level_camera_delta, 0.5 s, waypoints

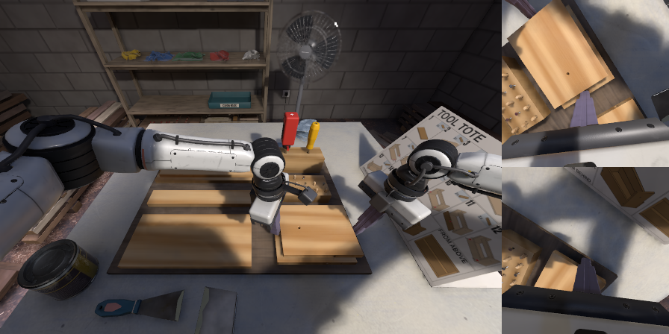R 297 485 270, -15 99 0, 41 6 -91, 0. L 67 483 268, 15 99 0, -42 6 -91, 0. Base. Head 0 43. Camera 525, 0 68 73, 100 0 0

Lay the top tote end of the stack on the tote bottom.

R492500500500500500500 L508500500500500499501 B500500500 E501500
